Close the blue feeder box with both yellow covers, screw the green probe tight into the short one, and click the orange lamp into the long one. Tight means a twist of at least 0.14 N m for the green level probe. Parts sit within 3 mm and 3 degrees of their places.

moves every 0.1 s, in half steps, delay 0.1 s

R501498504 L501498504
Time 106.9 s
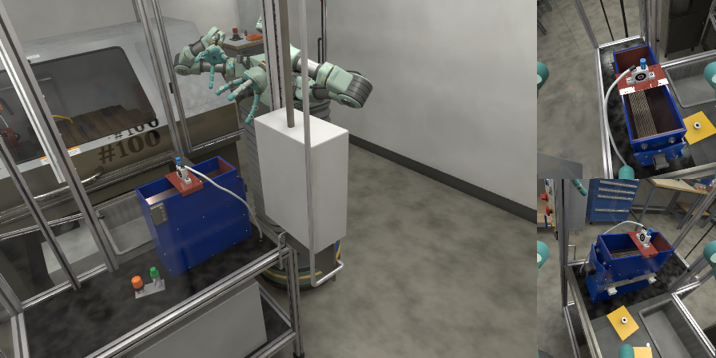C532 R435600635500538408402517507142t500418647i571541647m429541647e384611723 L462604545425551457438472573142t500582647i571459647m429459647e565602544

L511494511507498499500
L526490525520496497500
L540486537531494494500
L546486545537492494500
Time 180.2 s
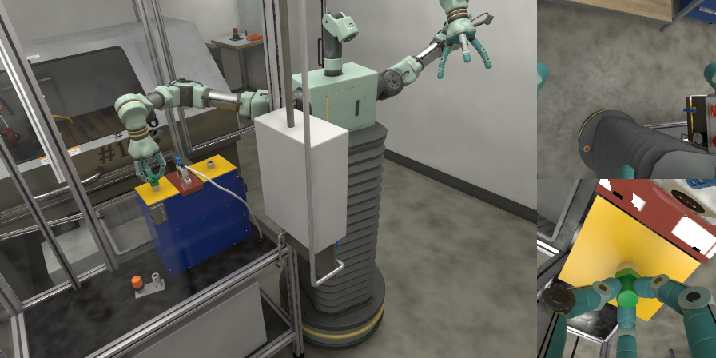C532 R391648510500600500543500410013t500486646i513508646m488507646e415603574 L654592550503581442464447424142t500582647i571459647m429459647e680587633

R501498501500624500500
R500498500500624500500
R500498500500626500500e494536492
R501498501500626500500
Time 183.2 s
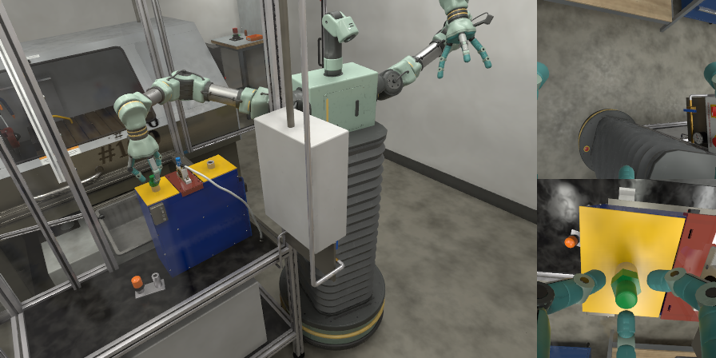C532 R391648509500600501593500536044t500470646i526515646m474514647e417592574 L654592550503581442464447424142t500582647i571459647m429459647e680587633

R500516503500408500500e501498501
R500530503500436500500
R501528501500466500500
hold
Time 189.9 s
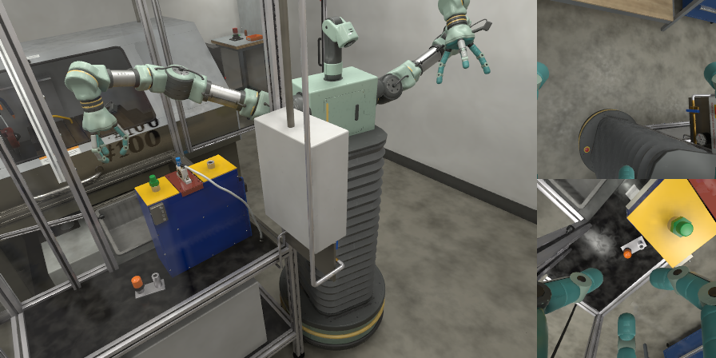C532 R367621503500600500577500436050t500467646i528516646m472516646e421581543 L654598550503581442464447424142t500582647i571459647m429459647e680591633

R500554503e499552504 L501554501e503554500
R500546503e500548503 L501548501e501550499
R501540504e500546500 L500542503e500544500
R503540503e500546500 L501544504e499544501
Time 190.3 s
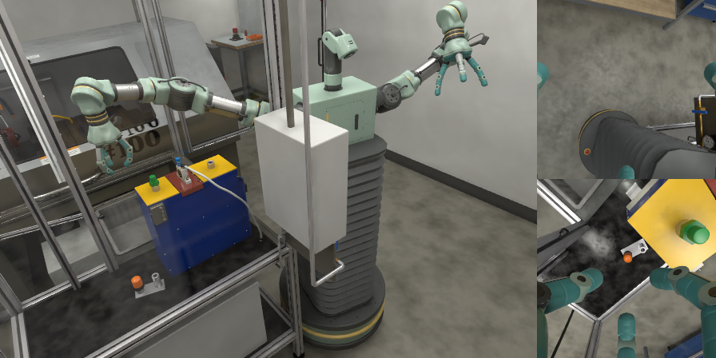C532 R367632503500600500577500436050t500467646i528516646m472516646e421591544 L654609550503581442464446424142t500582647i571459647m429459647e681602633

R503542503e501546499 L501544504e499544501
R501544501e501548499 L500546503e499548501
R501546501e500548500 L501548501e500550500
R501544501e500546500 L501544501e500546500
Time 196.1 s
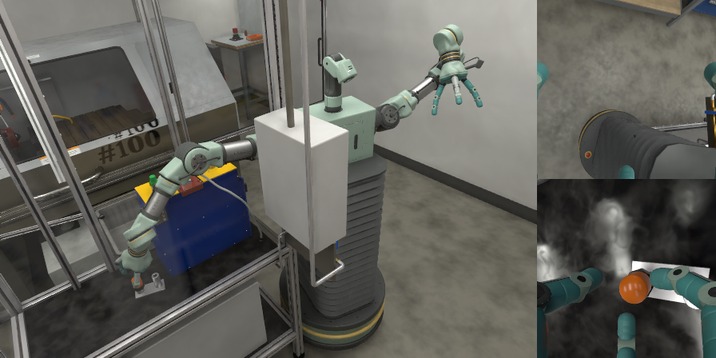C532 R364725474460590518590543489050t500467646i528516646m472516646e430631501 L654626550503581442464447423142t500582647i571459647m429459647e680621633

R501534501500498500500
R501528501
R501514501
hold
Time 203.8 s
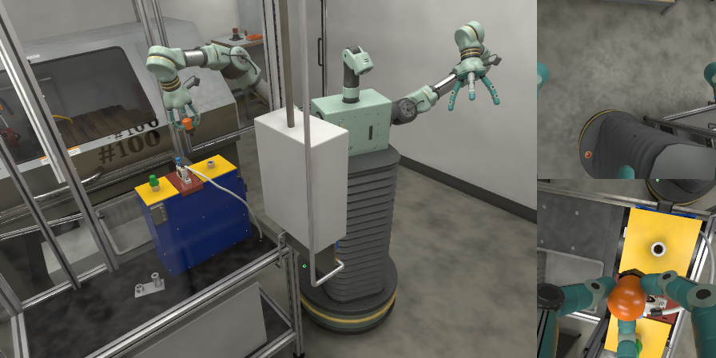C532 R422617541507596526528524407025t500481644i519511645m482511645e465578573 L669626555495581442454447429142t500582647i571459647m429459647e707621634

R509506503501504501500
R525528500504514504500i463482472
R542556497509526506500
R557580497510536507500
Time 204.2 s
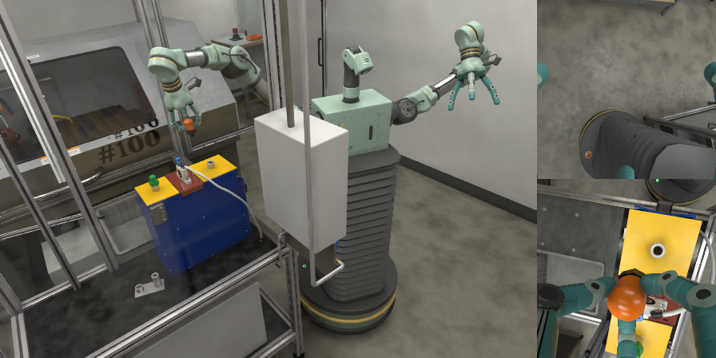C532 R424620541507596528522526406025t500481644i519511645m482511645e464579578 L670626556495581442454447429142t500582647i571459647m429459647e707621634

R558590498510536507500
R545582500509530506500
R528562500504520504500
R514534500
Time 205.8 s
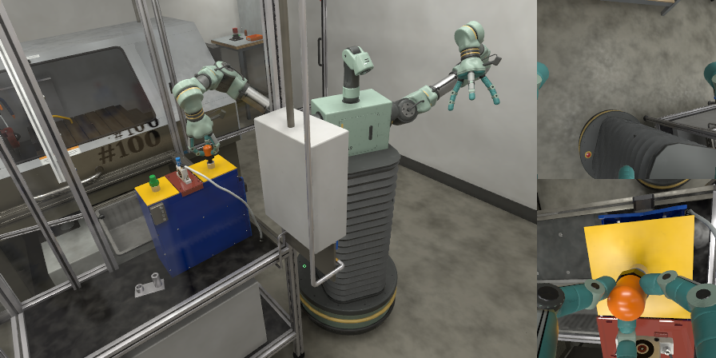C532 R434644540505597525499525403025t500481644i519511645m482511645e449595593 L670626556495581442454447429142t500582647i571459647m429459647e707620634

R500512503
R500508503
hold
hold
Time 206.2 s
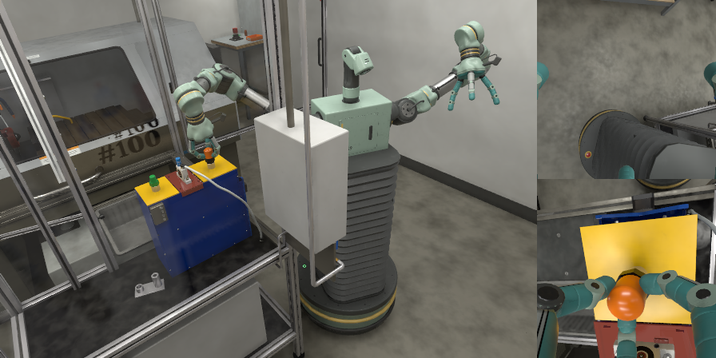C532 R434646540505597525499526403026t500481645i519511645m482511645e448596593 L669626556495581442454447429142t500582647i571459647m429459647e707621634

Rt501520490i462483471m535484473
hold
R499498501
R499504501
R500510503
R500514503
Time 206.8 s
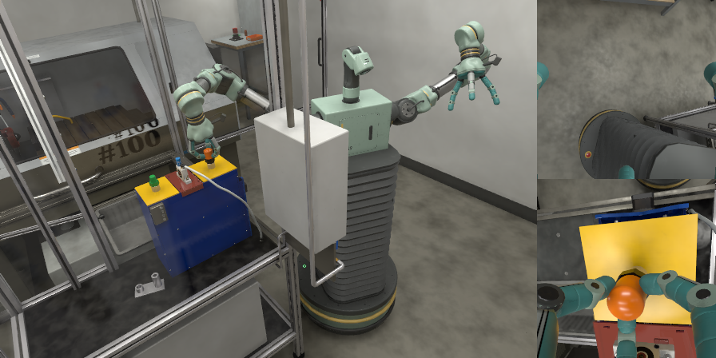C532 R434647540505597525499526403026t500481645i519511645m482511645e447597593 L670626556495581442454447429142t500582647i571459647m429459647e707621634

R500514503
R500516503
R500520503
Rt501520490i463484473m535485474
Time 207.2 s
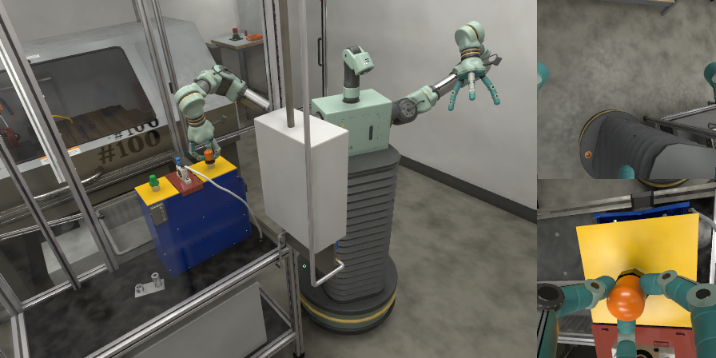C532 R434648540504597525498525403025t500481645i519510645m482510644e446598594 L670626556495581442454446429142t500582647i571459647m429459647e707621634

R499514504t500525485i466481475m532482476
R499508504
R499500504
R499496504
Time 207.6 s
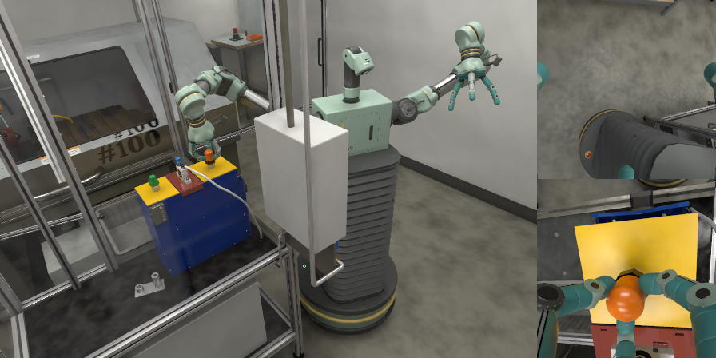C532 R434648540504597525498525403025t500480645i519510645m482509644e447598594 L670626556495581442454446429142t500582647i571459647m429459647e707621634

R499492504
R499490504
R500490503
hold
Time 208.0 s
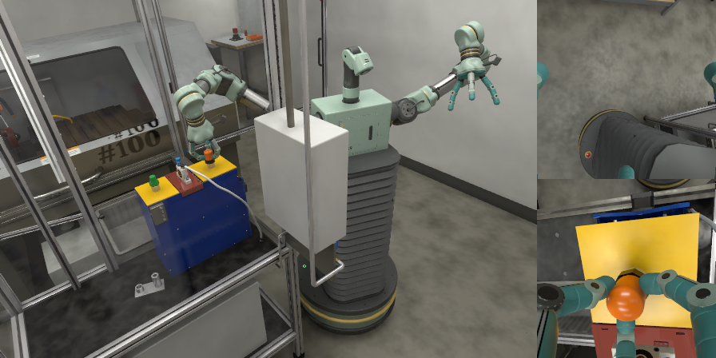C532 R434648540505597525499525403025t500480645i519510645m482510644e447597594 L669626555495581442454447429142t500582647i571459647m429459647e707621634

hold
hold
R500500503
R500504503
R500506503
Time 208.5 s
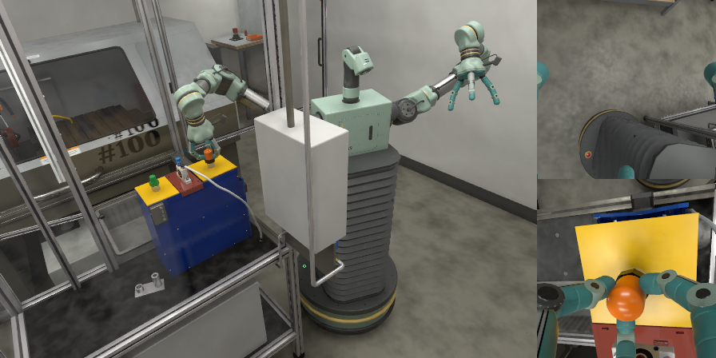C532 R434648540505597525499525403025t500481645i519510645m482510644e447597593 L670626555495581442454447429142t500582647i571459647m429459647e707621634

R500506503
R500504503
hold
hold
Rt500519490i473486483m526486484
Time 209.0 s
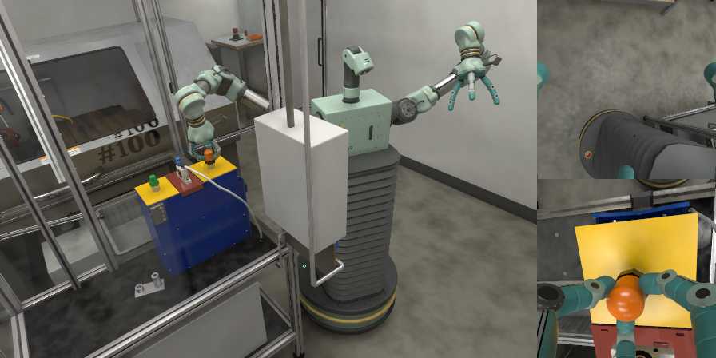C532 R434648540504597525498525403027t500479645i520510645m482510644e447598594 L670626556495581442454447429142t500582647i571459647m429459647e707621634

R500500503t500507497i490495496m510495496
Rt500499500i501500500m499500500
R500494503t500498500i501501500m498501500
R500476500499500499500t500497500i502501500m498502500
R501452496497500500500t500497500i503502500m497502500
R507424484490500501500t500486500i511507500m489507501
R514408472483500503500t500487501i510507501m489507502
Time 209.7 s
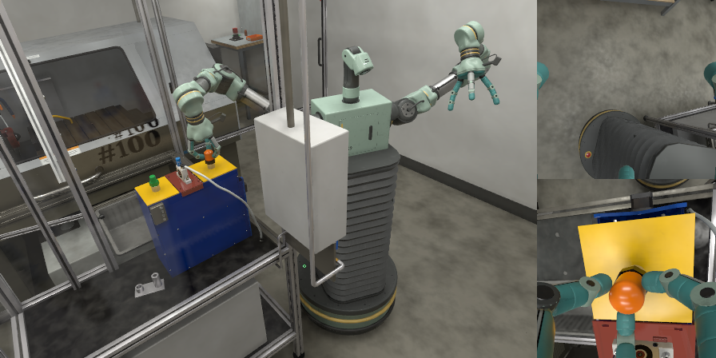C532 R434645540505597525499525403033t500476645i523512645m479511644e449595593 L669626556495581442454447429142t500582647i571459647m429459647e707621634

R518406456475500506500t500490501
R521414448469500506500t500496501m496503501e511484489
R517434452472500506500m498502500e500496492
R512454462476500504500
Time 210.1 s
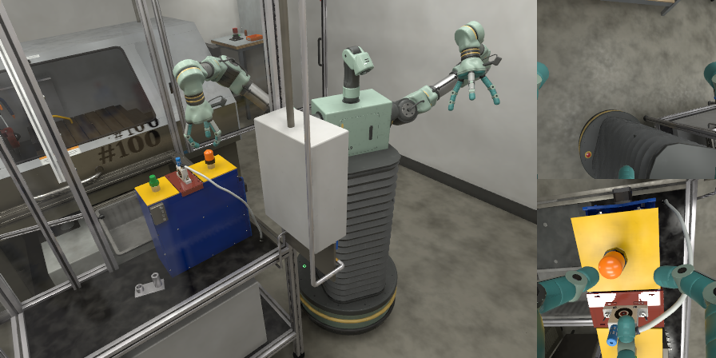C532 R438627530502600508498508400058t500463646i532518646m469518646e454589590 L670626556495581442454447429142t500582647i571459647m429459647e707620634

R507476479
R503488491
R500496500497500500500
hold
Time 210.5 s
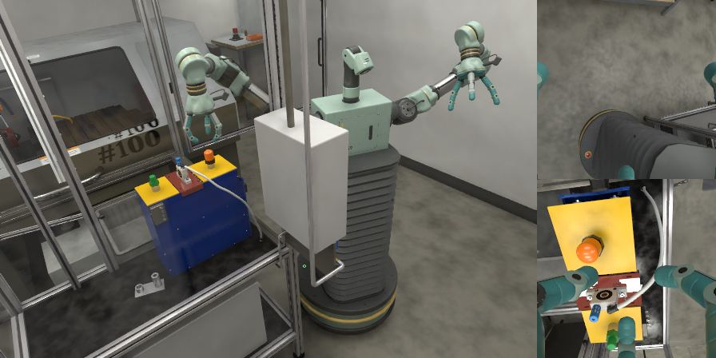C532 R439623526500600501498501400059t500463646i532518646m468519646e453589590 L669626556495581442454447429142t500582647i571459647m429459647e707621633

hold
hold
hold
hold
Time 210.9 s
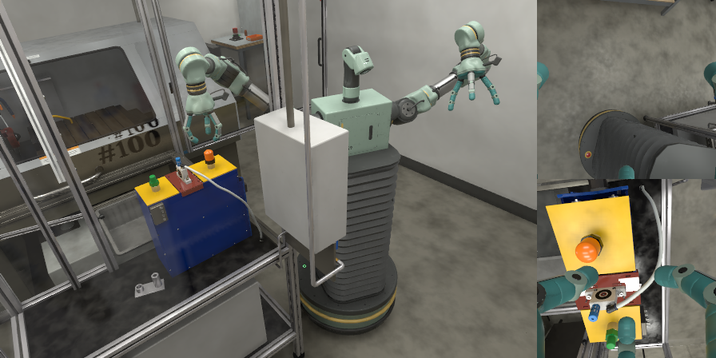C532 R439623526500600500498500400059t500463646i532518646m468519646e453589590 L670626556495581442454447429142t500582647i571459647m429459647e707621634

hold
hold
hold
hold
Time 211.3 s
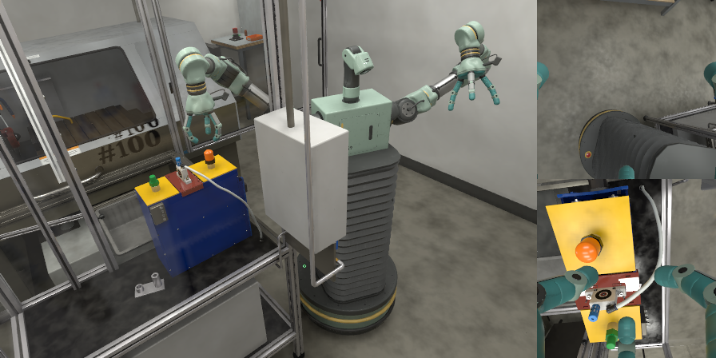C532 R439623526500600500498500400059t500463646i532518646m468519646e453589590 L670626556495581442454447429142t500582647i571459647m429459647e707621634

hold
hold
hold
hold
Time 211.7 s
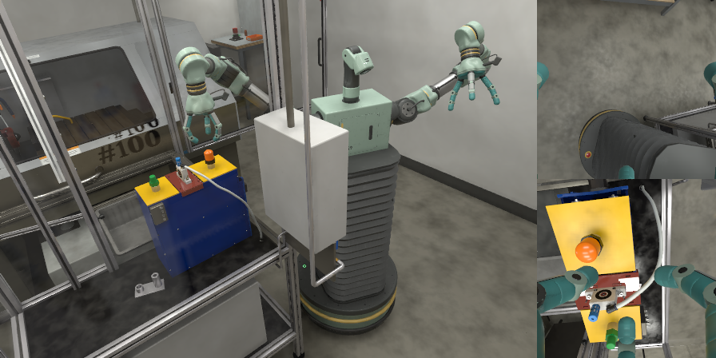C532 R439623526500600500498500400059t500463646i532518646m468519646e453589590 L670626556495581442454447429142t500582647i571459647m429459647e707621634

done
